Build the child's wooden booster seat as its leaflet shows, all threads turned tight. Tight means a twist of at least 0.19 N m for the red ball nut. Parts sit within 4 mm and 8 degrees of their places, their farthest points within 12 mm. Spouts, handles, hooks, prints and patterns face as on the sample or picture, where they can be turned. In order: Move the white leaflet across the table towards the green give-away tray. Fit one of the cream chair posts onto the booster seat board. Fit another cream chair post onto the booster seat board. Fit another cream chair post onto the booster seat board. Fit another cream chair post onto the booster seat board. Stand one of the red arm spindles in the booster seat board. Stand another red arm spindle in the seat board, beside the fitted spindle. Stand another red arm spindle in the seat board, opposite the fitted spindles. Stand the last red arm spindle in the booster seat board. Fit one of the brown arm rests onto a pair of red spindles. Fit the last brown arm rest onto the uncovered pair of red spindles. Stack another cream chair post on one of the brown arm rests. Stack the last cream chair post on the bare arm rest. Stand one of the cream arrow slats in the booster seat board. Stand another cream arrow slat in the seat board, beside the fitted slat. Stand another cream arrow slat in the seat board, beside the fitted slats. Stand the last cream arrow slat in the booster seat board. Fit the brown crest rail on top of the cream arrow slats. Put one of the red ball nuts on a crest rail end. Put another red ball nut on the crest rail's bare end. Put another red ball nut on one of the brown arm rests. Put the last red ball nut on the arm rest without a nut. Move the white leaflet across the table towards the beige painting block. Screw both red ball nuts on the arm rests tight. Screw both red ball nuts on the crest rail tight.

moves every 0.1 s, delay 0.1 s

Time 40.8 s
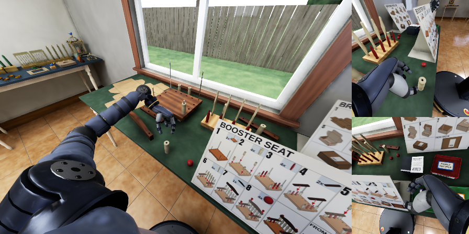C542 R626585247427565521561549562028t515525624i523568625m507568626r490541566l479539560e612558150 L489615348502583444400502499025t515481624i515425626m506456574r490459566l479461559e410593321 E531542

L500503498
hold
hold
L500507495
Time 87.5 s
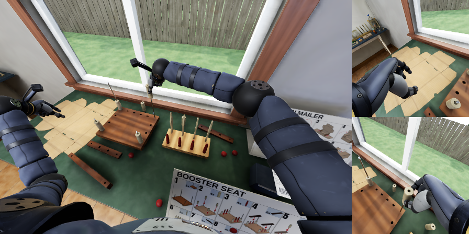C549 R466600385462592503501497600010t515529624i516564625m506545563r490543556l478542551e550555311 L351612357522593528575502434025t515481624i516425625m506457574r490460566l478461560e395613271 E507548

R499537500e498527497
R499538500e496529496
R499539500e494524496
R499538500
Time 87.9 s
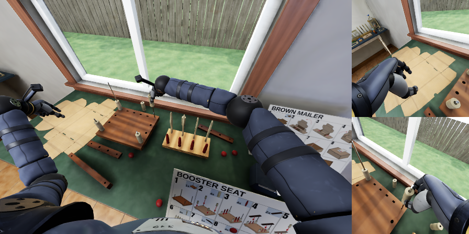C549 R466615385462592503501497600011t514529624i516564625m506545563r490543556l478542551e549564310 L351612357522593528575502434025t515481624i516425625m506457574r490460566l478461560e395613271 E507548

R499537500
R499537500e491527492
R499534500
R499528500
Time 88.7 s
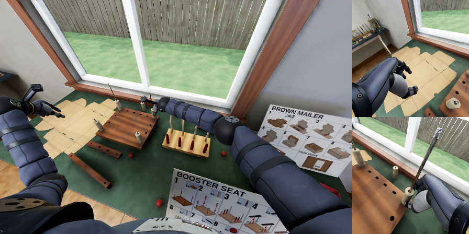C549 R466641385462592503501497600011t514529624i516564625m506545563r490543556l478542551e542580305 L351612357522593528575502434025t515481624i516425625m506457574r490460566l478461560e395613271 E507548

Rt499498500i500502500
R500500500t500497500i501503500
Rt500496500i500504500
Rt501492500i500507500m500499505r500500503l500498504
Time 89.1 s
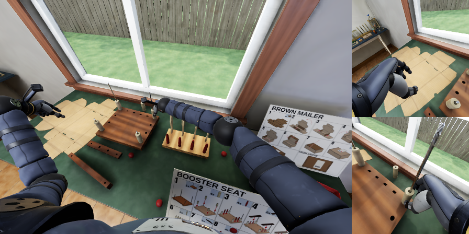C549 R465642385462592504501497600014t514527624i516567625m506545563r490543556l478542551e542580305 L351612357522593528575502434025t515481624i516425625m506457574r490460566l478461560e395613271 E507548

Rm500499506r500499503l500499503
Rm500500506r500498507l501498506
Rm500500506r500499503l500500503
Ri499501500m500500505l500500503
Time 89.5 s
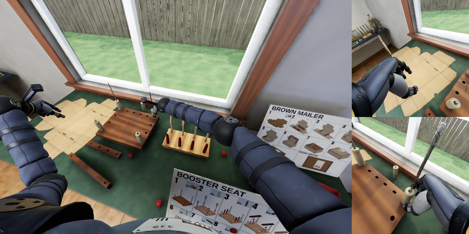C549 R465642385462592504501497600025t515519624i516574625m506544569r490541561l478540556e542580305 L351612357522593528575502434025t515481624i516425625m506457574r490460566l478461560e395613271 E507548

Rm500499504r500500502l500500502
hold
hold
Rr500500502l501500501 Lt500501500i500499500m500500501
Rr500500502 Lt500508502i501491502m499499512
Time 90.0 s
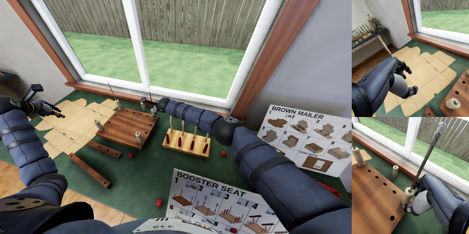C549 R466642385462592504501497600025t515519624i515574625m506543574r490541563l478540558e542580305 L351612357522593528575502434025t515481624i516425625m506457574r490460566l478461560e395613271 E507548

Lt500518502i504483502m498486535
Rr500500502l500499501 Lt500526500i505475499m499463547
Rr500499501 Lt500523497i506478497m501442537
Li505486497m502451517
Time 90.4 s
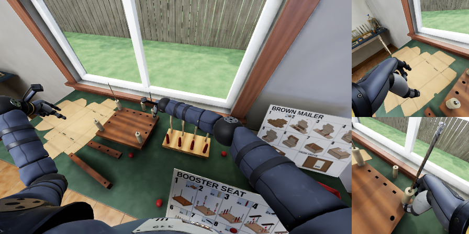C549 R466642385462592504501497600025t515519624i515574625m506543574r490541565l479540559e542580305 L351612357522593528575502434056t515498626i519408627m505445609r490460566l478461560e395613271 E507548

Lm501471502
Lm500489499
hold
hold
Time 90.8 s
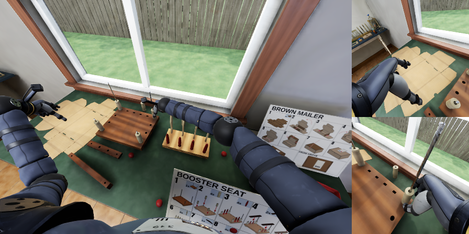C549 R466642385462592504501497600025t515519624i515574625m506543574r490540566l478539560e542580305 L351612357522593528575502434096t515512623i524394624m506395625r490460566l478461560e395613271 E507548

hold
hold
R504490499 L510501498501503501500t500490501i500505501m500505500
R508479499 L521502497501507502500t500483501i500512501m500512500
R511467499 L534504495501512502500t500484501i500513501m500512500
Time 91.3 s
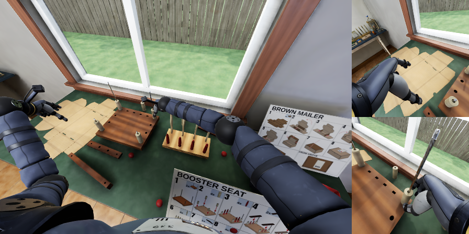C549 R467639385462592504501497600025t515519624i515574625m506543574r490540566l478539560e544580305 L354613356522593528573503431095t515507624i524397625m506396625r490460566l478461560e396614270 E507548

R511458499 L544505494502516503500t500486500i500512500m500512500
R508451499e519473508 L549506493503518504500t500486500i500511500m500512500
R507449499e516471507 L550506493503518504500t500486500i500511500m500512500
R517453498e524475505 L550507493503518503500t500487500i500511500m500512500
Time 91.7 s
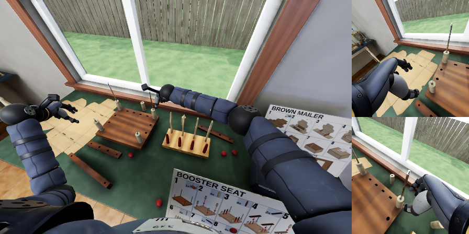C549 R470620384462592504502496600025t515519624i515574625m506543574r490540566l478539560e553571309 L373615353524594526554509416059t515488624i524414626m506413625r490460566l478461560e401620264 E507548

R529459496e535479502 L551507493503518503500t500491500i500511500m500512500
R539465495 L552506493503518503500t500498500i500512500m500512500
R543469495 L552506493502518503500t500499500i500505500m500505500
R542472495 L551507493502519504500t500498500i500505500m500505500
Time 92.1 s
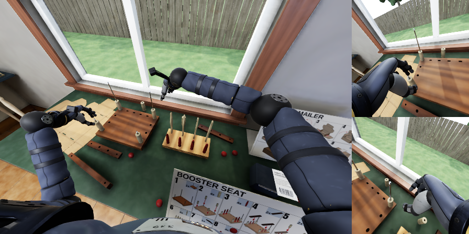C549 R484602382462592504502496600025t515519624i515574625m506543574r490540566l478539560e567562310 L396618350525594523529516405035t515478624i524428626m506427625r490460566l478461560e408626257 E507548

R538475495 L550507493503519504500t501497499i500502499m500501499
R529482496e525489494 L550507493503518503500t500499500i500502500m500502500
R519487498 L550506494503518503500t501496499i500503499m500502499
R509494499 L551507494503518503500t501489498i499506499m500506499r500500497l500500497
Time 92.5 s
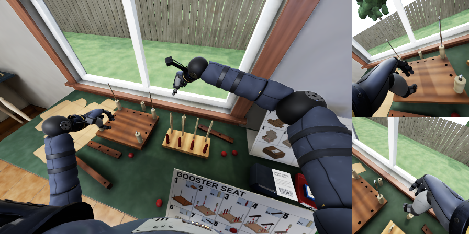C549 R500592380462592504501496600025t515519624i515574625m506543574r490540566l478539560e583556306 L421622347526595520496521402030t515476624i524431625m506430625r490460566l478461560e413629251 E507548

L550507493503518503500t500498500i500501500m500501500r500499500l501500500e511505496
L550507493502518503500t500493499i500503500m500503500r500499498l501500499e511504499
L550506493502518504500t499507502i501496501m500497501r500500502l500500502e508503501
L551506493503518504500l500500501
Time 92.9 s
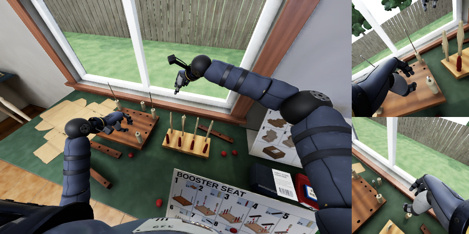C549 R500592380462592504501497600025t515519624i515574625m506543574r490540566l478539560e584556306 L441625344525595517472523407021t515469623i523434625m506433624r490459565l479461559e417631249 E507548

L551506493503518503500
L551506493503518503500
L551507494503518503500e511502509
L550507494503518503500e513502512
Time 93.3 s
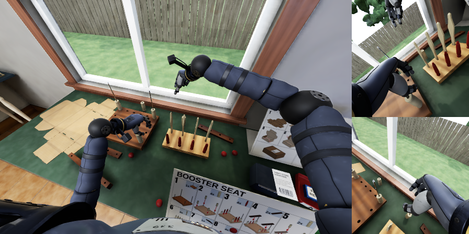C549 R500592380462592504501497600025t515519624i515574625m506543574r490540566l478539560e584556306 L464627340524596514446525420030t515476625i524431625m506431625r490460566l479461560e420631251 E507548

L550506493503518503500e513501514
L551506493502518503500e514501516
L550507493502518504500e516500518
L548508494503517503500
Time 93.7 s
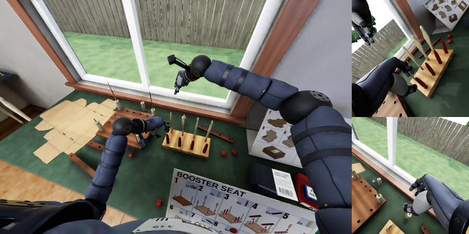C549 R500592380462592504501497600025t515519624i515574625m506543574r490540566l478539560e584556306 L489631337521597511422524442031t515476625i524431625m506431625r490460566l479461560e428632260 E507548

L543510495503514502500e508498516
L529513497501509501500e497497512
L513515499500504501500e494498505
L504510500
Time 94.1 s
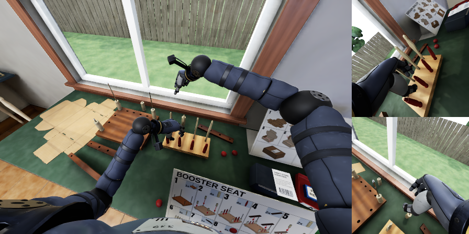C549 R500592380462592504501497600025t515519624i515574625m506543574r490540566l478539560e584556306 L502636335520597510414522454031t515476625i524431625m506431625r490460566l479461560e429631264 E507548

hold
hold
hold
L501508501
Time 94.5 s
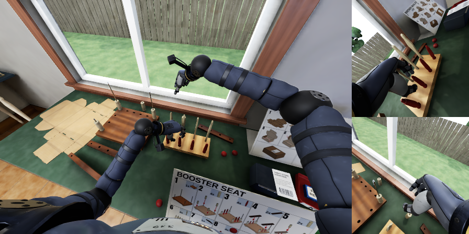C549 R500592380462592504501497600025t515519624i515574625m506543574r490540566l478539560e584556306 L502637335520597510414522454031t515476625i524431625m506431625r490460566l479461560e429631265 E507548

L503517502
L505522502
L506523502
L505521501
